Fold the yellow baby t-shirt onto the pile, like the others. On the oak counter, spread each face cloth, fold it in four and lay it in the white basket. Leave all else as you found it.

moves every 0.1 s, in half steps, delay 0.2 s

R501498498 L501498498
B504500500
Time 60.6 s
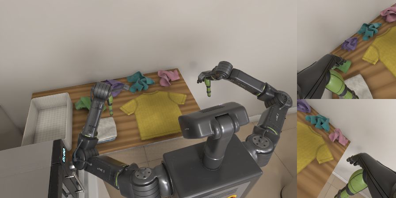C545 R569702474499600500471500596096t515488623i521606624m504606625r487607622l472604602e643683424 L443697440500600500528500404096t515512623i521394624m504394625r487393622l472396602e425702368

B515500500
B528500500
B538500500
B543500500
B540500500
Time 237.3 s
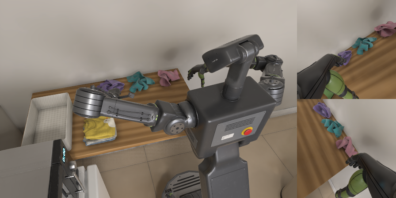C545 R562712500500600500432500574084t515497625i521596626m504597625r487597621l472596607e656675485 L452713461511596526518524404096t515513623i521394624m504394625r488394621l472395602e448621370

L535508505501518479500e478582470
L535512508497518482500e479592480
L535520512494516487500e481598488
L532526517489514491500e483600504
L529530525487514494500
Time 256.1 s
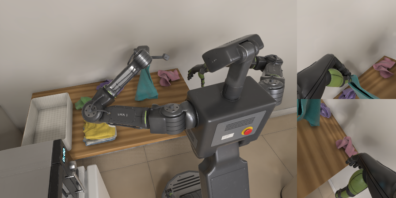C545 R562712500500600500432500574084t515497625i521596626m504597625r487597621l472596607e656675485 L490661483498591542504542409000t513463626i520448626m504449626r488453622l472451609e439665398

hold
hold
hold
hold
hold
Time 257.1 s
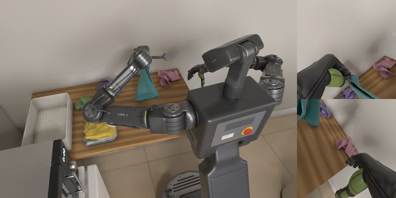C545 R562712500500600500432500574084t515497625i521596626m504597625r487597621l472596607e656675485 L490661483498591542504542409000t513463626i520448626m504449626r488453622l472451609e439665398

hold
hold
hold
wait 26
R490496496495508511500t500504500i500497500m500495500r500494500l500495502 L501498503500494500500e502492508
R477496495494514522500t500511500i500490500m500488500r500487500l500489503 L500496507500488500500e505492522
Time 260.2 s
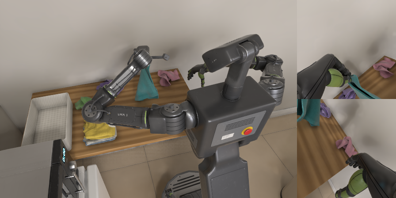C545 R562712500500600500432500574084t515497625i521596626m504597625r487597621l472596607e656675485 L490661483498591542504542409000t513463626i520448626m504449626r488453622l472451609e439665398

R473496495493516524500t500511500i500490500m500488500r500487500l500488502 L502494508502486501500
R474494496492518525500t500510500i500491500m500488500r500487500l500489500 L502496508502484501500
R474494496492518525500t500510500i500490500m500493500r500495500 L502496508500484500500
R474496493492518525500t500509500i500491500m500495500r500495500l500499499 L502496508500486500500i500513495
R473496495492518525500t500502500i500496500m500496500l499500500 L500496507499486502500
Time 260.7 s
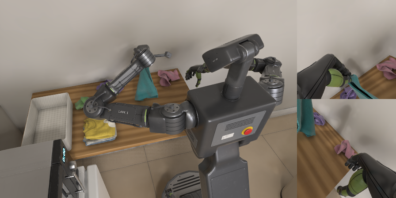C545 R556711499482598495442494581060t515509625i521585626m504583625r487582621l473581610e655679484 L490661485494590542514543411000t513463626i520448626m504449626r488453622l472451609e440664403

R473496495492518525500t500503500i500498500 L500494507502486501500
R473496495492518525500t500504499i500496499 L500496507502486501500
R474496493493516526500t500502500i500499500l501500500 L500498507500484500500
R474496493494516525500l501500500e487526494 L501496510500484500500
R474496493493518524500t500499500 L501496510500486500500
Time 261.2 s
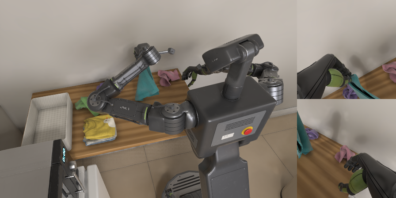C545 R547710498458590492459490591044t515517625i521576626m504577625r488577621l472579609e653687482 L489661488488590541525543413000t514463626i521449626m504449626r488453622l472451609e442663411

R474496493492518525500 L502496508500486500500
R472496492492518525500 L500496507500486500500
R472496492492518525500 L500496507500486500500
R474496493492518525500 L500496507500486500500
R474498493492516525500 L500496507500486500500e509484520
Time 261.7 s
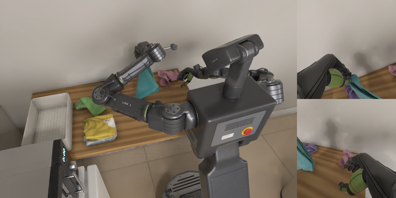C545 R539709497437577494477489597044t515518624i521576626m504576625r488577621l473579609e649696480 L489660491483591539538542418000t514463626i521449626m504449626r488453622l472451609e446662419

R471498494493516524500 L501496510501486503500
R472496492493518524500 L501496510502486501500e514484520
R472496492492518525500 L500496507500484500500e509478515
R472498492492518525500e466540475 L500496507500486500500
R472498492493516524500e467534473 L500496507500488500500
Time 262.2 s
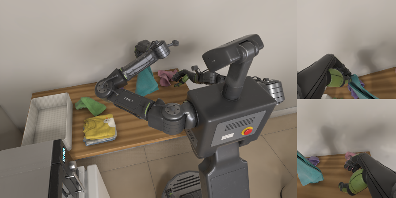C545 R530708496420560500496494600044t515517624i521576626m504576625r488577621l473579609e642707475 L488660494477590536548543424000t514463626i521449626m504449626r488453622l472451609e449658425

R483496494496510514500e480520483 L502494504500492500500
R497500498500504504500
hold
hold
R502498497
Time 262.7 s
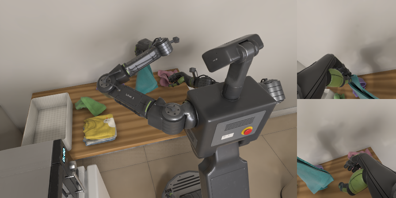C545 R524708495412547507508500600044t515517624i521576626m504576625r488577621l473579609e635715470 L488659495474591534555542428000t513463626i521449626m504449626r488453622l472451609e451655428

L501498498
hold
hold
hold
hold
hold
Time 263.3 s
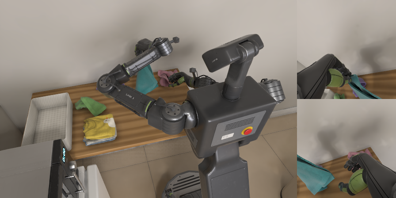C545 R524708495412547507508500600044t515517624i521576626m504576625r488577621l473579609e635715470 L488659495474591534555542428000t513463626i521449626m504449626r488453622l472451609e451655428

hold
hold
hold
hold
hold
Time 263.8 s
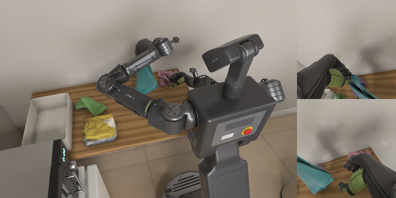C545 R524708495412547507508500600044t515517624i521576626m504576625r488577621l473579609e635715470 L488659495474591534555542428000t513463626i521449626m504449626r488453622l472451609e451655428

hold
hold
hold
hold
R492502498499496502500t500502500i500497499m500499500r500495500l500496500
R480504497500492504500t501509499i500493499m500497499
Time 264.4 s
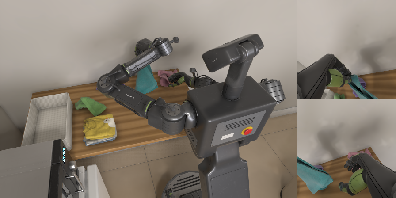C545 R524708495412547507508500600044t515517624i521576626m504576625r488577621l473579609e635715470 L488659495474591534555542428000t513463626i521449626m504449626r488453622l472451609e451655428

R476506497500490504500t500503500i500497500m500499500
R479508496501490503500t500509498i500495499m500497499
R479506496501492503500t500501500i500499500m500499500
R479506496500492504500t500507499i500496499m500498500
R479508496500490504500t500496501i500503501
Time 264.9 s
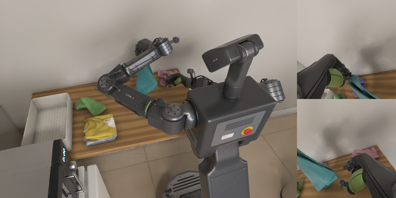C545 R518710494410545500500500600031t515525623i521570625m504574625r488572621l473575609e634715470 L488659495474591534555542428000t513463626i521449626m504449626r488453622l472451609e451655428

R480508497500490504500e494496506
R480506497500492504500e491494506
R479508496501492503500
R479508496
R479508496
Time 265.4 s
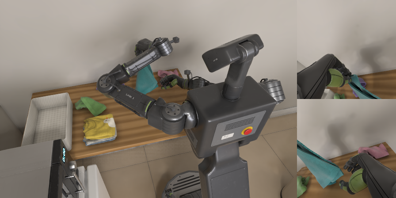C545 R512712494409541492492500600035t515522624i521572626m504572625r488572621l473575609e631715471 L488659495474591534555542428000t513463626i521449626m504449626r488453622l472451609e451655428

R477508495
R479508496
R480508495
R482508496
R489504498
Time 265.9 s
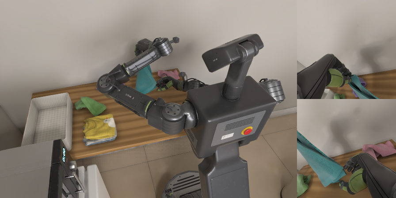C545 R505715493409541491490500600035t515522624i521572626m504572625r488572621l473575609e626717470 L488660495474591534555542428000t513463626i521449626m504449626r488453622l472451609e451655428

hold
hold
R504496498
hold
hold
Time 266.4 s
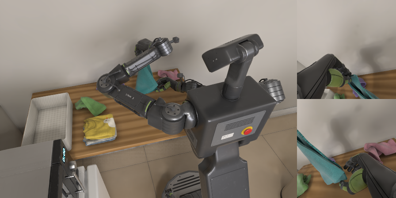C545 R503716493409541491490500600035t515522624i521572626m504572625r488572621l473575609e623718469 L488659495474591534555542428000t513463626i521449626m504449626r488453622l472451609e451655428

hold
hold
hold
hold
hold
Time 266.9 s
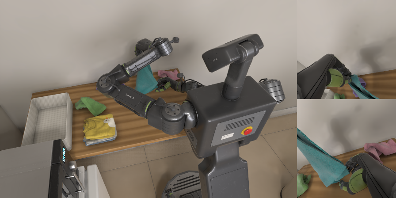C545 R503716493409541491490500600035t515522624i521572626m504572625r488572621l473575609e623718469 L488659495474591534555542428000t513463626i521449626m504449626r488453622l472451609e451655428

hold
hold
hold
hold
hold
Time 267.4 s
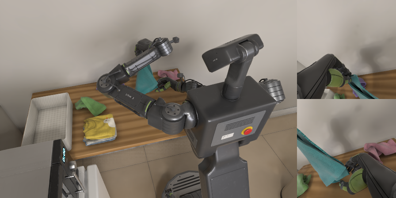C545 R503716493409541491490500600035t515522624i521572626m504572625r488572621l473575609e623718469 L488659495474591534555542428000t513463626i521449626m504449626r488453622l472451609e451655428

hold
hold
Rt500503500i500495499m500497500r500497500l500497500
Rt500504500i500494499m500496500r500496500l500495500
Rt500504500i500495500m500496500r500496500
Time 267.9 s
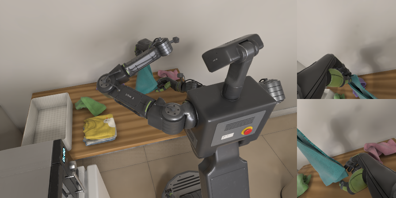C545 R503716493409541491490500600035t515522624i521572626m504572625r488572621l473575609e623718469 L488659495474591534555542428000t513463626i521449626m504449626r488453622l472451609e451655428

Rt500504500i500496500m500496500r500496500l500495500
Rt500503500i500496500m500496500r500496500l500495500
Rt500503500i500495500m500496500r500496500l500495500
Rt500503500i500496500m500496500r500496500l500495500
Rt500504500i500496500m500496500r500496500l500495500
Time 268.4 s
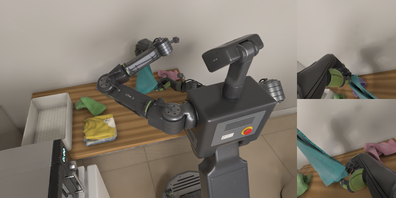C545 R503716493409541491490500600022t515528624i521564625m504566625r488565621l472567609e623718469 L488659495474591534555542428000t513463626i521449626m504449626r488453622l472451609e451655428

Ri500495500m500496500r500496500l500495500
Rt499504500m500496500r500496500l500495500
Rt499504500i500495500m500496500r500496500l500494500
Rt500504500i500495500m500495500r500496500l500494500
Rt500504500i500495500m500495500r500496500l500494500
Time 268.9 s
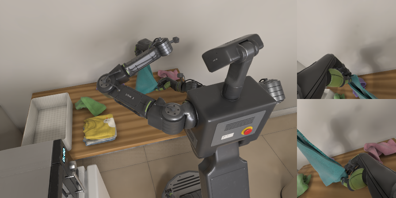C545 R503716493409541491490500600010t515533624i521557625m504559625r488559621l472559609e623718469 L488659495474591534555542428000t513463626i521449626m504449626r488453622l472451609e451655428

Rt500504500i500495500m500495500r500496500l500494500
Rt500505500i500494499m500495500r500496500l501495500
Rt500506500i500494498m500495500r500496500
Rt500508499m500494499r500495500
Rt500506498i499496499m500498499r500495500
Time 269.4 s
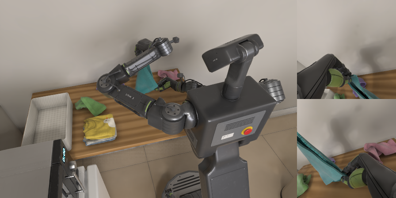C545 R503716493409541491490500600002t515536625i522552626m504553626r488553621l472550610e623718469 L488659495474591534555542428000t513463626i521449626m504449626r488453622l472451609e451655428

Rt501514495i498491497m501497498
Rt502522492i498487495m501495497
Rt503525490i498486494m501494497
hold
hold
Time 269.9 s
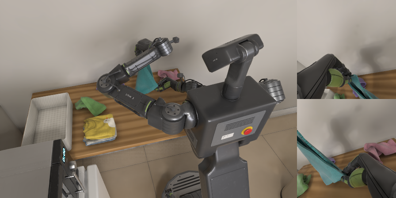C545 R503716493409541491490500600000t515537625i522551626m504551625r487547621l473549609e623718469 L488659495474591534555542428000t513463626i521449626m504449626r488453622l472451609e451655428

hold
hold
hold
hold
hold
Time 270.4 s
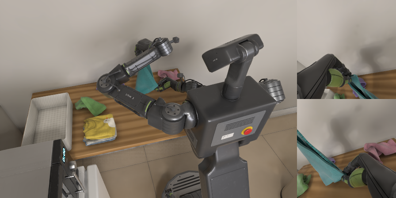C545 R503716493409541491490500600000t514538625i521552626m504551625r488547621l473549609e623718469 L488659495474591534555542428000t513463626i521449626m504449626r488453622l472451609e451655428

hold
hold
hold
hold
hold
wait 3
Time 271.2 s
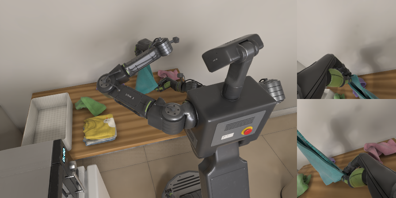C545 R503716493409541491490500600000t514538625i521552626m504551625r488547621l473549609e623718469 L488659495474591534555542428000t513463626i521449626m504449626r488453622l472451609e451655428

hold
R503498499
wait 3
R521482501504496493500 L498500487499506497500e483486473
R537468501508494484500 L491502476496514495500e471486452
R542464500510492480500e529450544 L488502469494518494500e470498446
R539464498510492480500e529448541 L491504469494518494500e474506451
R539464498510492480500e525450536 L493504470494516494500
R537464497510492480500e522452532 L493504472494516494500
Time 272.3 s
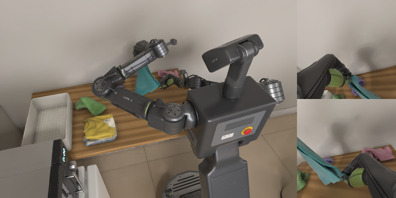C545 R509711493414550490486496599000t514538625i521552626m504551625r488547621l473549609e628711475 L486660491480592533550539423000t514463626i521449626m504449626r488453622l472451609e446653419

R535464496509492482500e518452528 L493504472494518494500
R535462493509492482500e517450527 L494504471495518492500
R533462492510492480500 L497504470497518493500
R531464491510492480500 L499504471496516495500
R528462489510492480500 L498504473494516494500
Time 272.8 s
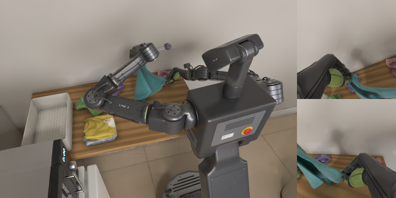C545 R519702492425566489478490597000t514538625i520552626m504551625r488547621l473549609e633698484 L484662484491595531539532414000t514463626i521449626m504450626r488453622l472451609e440656406

R526462488510492480500 L501506472494516494500
R524460487510492480500 L501506472493514496500
R524460484510492480500 L502506471495512497500
R522460483510492480500 L503506472495510497500
R523460481510492480500 L503504472495510497500
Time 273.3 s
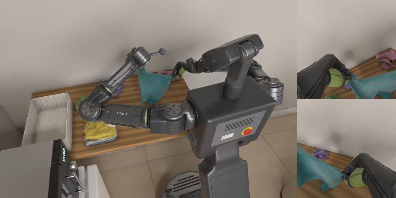C545 R526694490438578491469487594000t514538625i520551626m504551625r488547621l473549609e634685489 L483664477500596528528527408000t514463626i521449626m504450626r488453622l472451609e438657393

R521460480508492479500e484444514 L503504472495512497500
R521460478508492479500e487442513 L504506470493512496500
R521460478510492480500 L504508470493512496500
R520458475510492480500 L504506470495512497500
R518460474511492478500 L506506471496512495500
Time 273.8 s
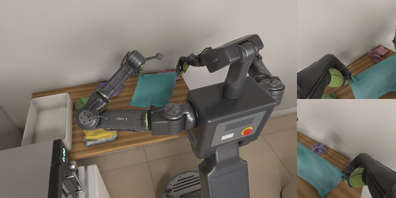C545 R532684485455589495460485590000t514538625i520551626m504551625r488547621l473549609e631670493 L484666469506597523518521404000t514463626i521449626m504450625r488453622l472451609e437658383

R518458474511492478500 L509508470496510495500
R516458470510492480500 L509508470495510497500
R515462472509492482500e477436495 L508506472495510497500
R510476483505496489500e489454495 L506502483497508498500
R506490494e497484498
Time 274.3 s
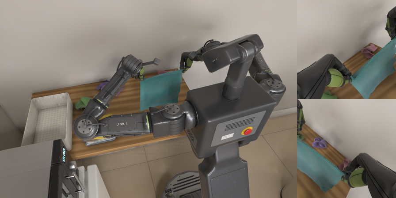C545 R538674478474597502450485585000t514538625i520551626m504551625r488547621l473549609e624656494 L485669461512598517509516402000t514463626i521449626m504450625r488453622l472451609e438657373

hold
hold
hold
hold
hold
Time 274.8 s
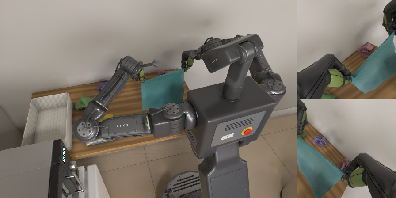C545 R539670476481598504447486584000t514538625i520551626m504551625r488547621l473549609e623650494 L486670458514598514504514401000t514463626i521449626m504450625r488453622l472451609e438657371

hold
hold
hold
hold
hold
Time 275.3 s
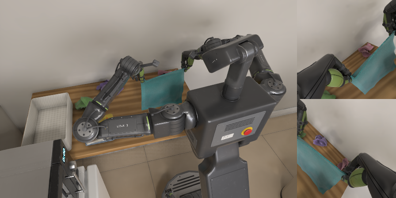C545 R539670475481598504447486584000t514538625i520551626m504551625r488547621l473549609e623650494 L485670458514598515504514401000t514463626i521449626m504450625r488453622l472451609e438657370

hold
hold
hold
hold
hold
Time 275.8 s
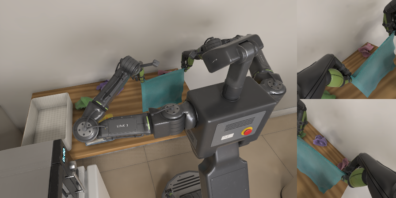C545 R539670476481598504447486584000t514538625i520551626m504551625r488547621l473549609e623650494 L486670458514598514504514401000t514463626i521449626m504450625r488453622l472451609e438657370

hold
hold
hold
R492498514 L492498514
R479498530 L479498530
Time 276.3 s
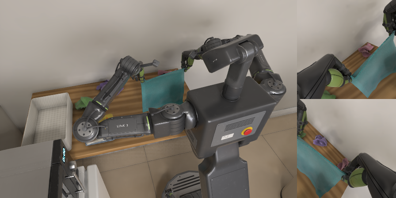C545 R539670476481598504447486584000t514538625i520551626m504551625r488547621l473549609e623650494 L485670458514598514504514401000t514463626i521449626m504450625r488453622l472451609e438657370

R475500536 L475498536
R477498538 L475498536
R479498534 L479498534
R480498532 L480498532
R481498535 L479498534
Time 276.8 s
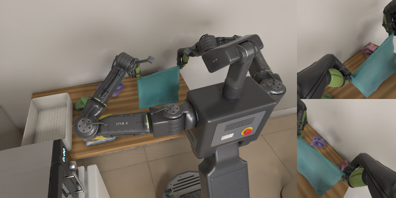C545 R534670483481598504447487584000t514538625i520551626m504551625r488547621l473549609e621651494 L480670466514598514504514401000t514463626i521449626m504450625r488453622l472451609e437658375

R481498535 L481498535
R481498535 L481498535
R481498535 L480498537
R482498536 L481498535
R484498537 L481500535
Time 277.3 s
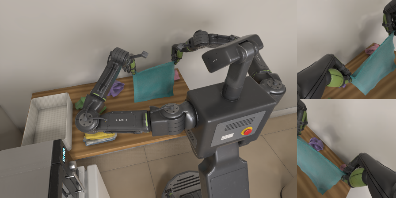C545 R527670493481598504447487584000t514538625i520551626m504551625r488547621l473549609e619653494 L474670476514598514504514401000t514463626i521449626m504450625r488453622l472451609e437660383

R482500541e491496499 L480500540
R480502544 L480502544
R481502547 L481504547
R481506547 L481506547
R482510541 L482508541
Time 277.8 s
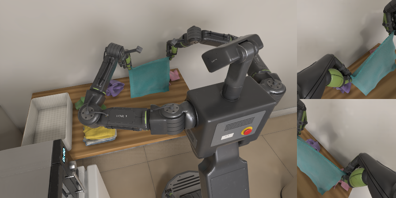C545 R522670503481598504447487584000t514538625i520551626m504551625r488547621l473549609e616653494 L468671486514598514504514401000t514463626i521449626m504450625r488453622l472451609e438662392

R488512530 L486510531
R495514516 L495514516
R502520501 L502520501
R507530488 L506528487
R510538480 L508536479
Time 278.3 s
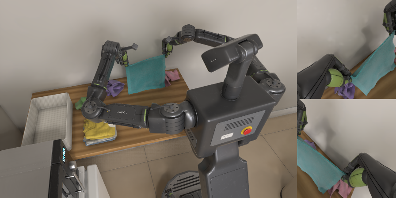C545 R516674515481598503447487584000t514538625i520551626m504551625r488547621l473549609e613655494 L463675497514598514504514401000t514463626i521449626m504450625r488453622l472451609e439663399

R510538476500498500500 L510538476
R511534474501496498500 L510534476500502500500
R512532472 L511530474500504500500
R512530470500498500500 L512530470500504500500
R513528468499496502500 L513528468500504500500
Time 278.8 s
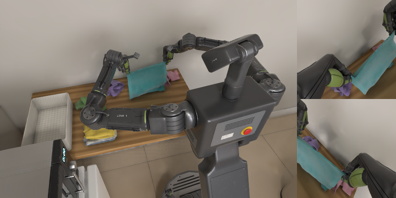C545 R518684510481598504446486583000t514538625i520551626m504551625r488547621l473549609e615661494 L464685493513598515504514401000t514463626i521449626m504450625r488453622l472451609e438666392

R513528468e512510500 L514528466
R513528468500496500500e512508500 L514528466500504500500
R513526468e510518499 L513528468
R513528468498496499500 L512526470500502500500
R513530468 L512528470500504500500
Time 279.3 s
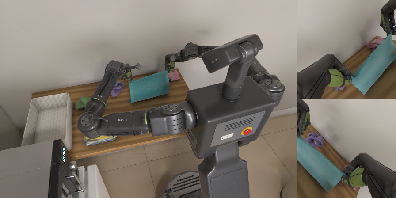C545 R520692502480598504443486581000t515538625i520551626m504551625r488547621l473549609e619665494 L467693484514598514500514401000t514463626i521449626m504450625r488453622l472451609e437666382

R513530468500496500500 L512530470
R512528470 L512530470500502500500
R512530470500498500500 L513528468500504500500
R512530470500498500500 L512528470
R513530468500496500500 L512530470499502502500
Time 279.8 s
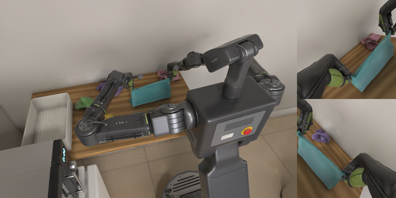C545 R523701493481598503441486579000t515538625i520552626m504551625r488547621l473549609e621671494 L469702476515598514498514401000t514463626i521449626m504450625r488453622l472451609e438664373

R512528470 L512528470499504502500
R513528471500498500500 L513528471500504500500
R512530470500496500500 L512530470
R513530468e504512498 L513528468500502500500
R513528468500496500500e502514497 L513528468500504500500
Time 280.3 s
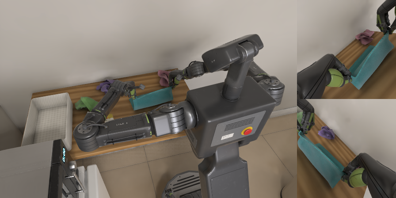C545 R526710485481598502439486578000t515538625i520552626m504551625r488547621l473549609e622677492 L472711468515598513495514401000t514463626i521449626m504450625r488453622l472451609e439661365

R513526468e503520495 L512528470500504500500
R513528468500496500500e501520494 L513528468500504500500
R512526470500496500500 L513526468500504500500
R513528468500496500500 L513526468500504500500
R511526467499496502500 L513528468497504501500
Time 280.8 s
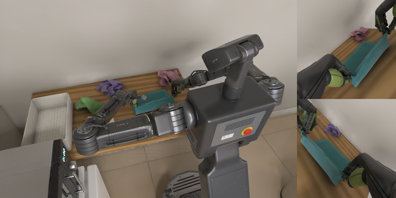C545 R528717478481598502437486576000t515539625i520552626m504551625r488547621l473549609e623682491 L474718460515598513492514401000t514463626i521449626m504450625r488453622l472451609e441657359

R512528465499494502500 L513528468499506502500
R514526466500494500500 L513526468500506500500
R514526466500494500500 L514524466500506500500
R512526465500494500500 L512526465500504500500
R514526466500496500500e500516493 L512526465500504500500
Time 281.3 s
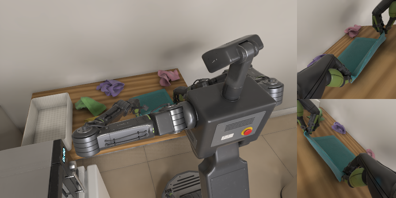C545 R531726468480598501433486573000t515539625i520552626m504551625r488547621l473549609e624689489 L478727451516598512488514402000t514463626i521449626m504450625r488453622l472451609e442653356

R514524466500494500500 L514524466500506500500
R511520467500494500500 L513520468500506500500
R508512479 L510512480
hold
L504500498
